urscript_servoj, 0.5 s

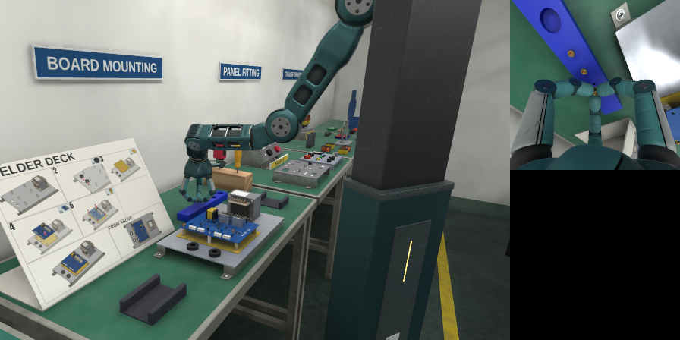R joints -46 22 63 -39 -72 -103, 432 274 839, 0 0 -100, -92 38 0, 6, tips 0 -11 136, 10 6 136, -10 6 136. Torso joints 802. Base. Camera -623 646 1270, 84 -47 -27, -47 -88 6
servoj([-0.8084, 0.3772, 1.0926, -0.6806, -1.2577, -1.7915])
rq_move(245)
set_thumb([0.000, -0.011, 0.136])
set_index([0.010, 0.006, 0.136])
set_middle([-0.010, 0.006, 0.136])
set_torso([0.802])
set_base([0.000, 0.000, 0.0000])

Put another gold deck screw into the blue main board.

servoj([-0.9562, 0.2115, 1.5544, -0.6813, -1.5527, -1.8941])
rq_move(250)
set_thumb([0.000, -0.010, 0.135])
set_index([0.009, 0.005, 0.135])
set_middle([-0.009, 0.005, 0.135])
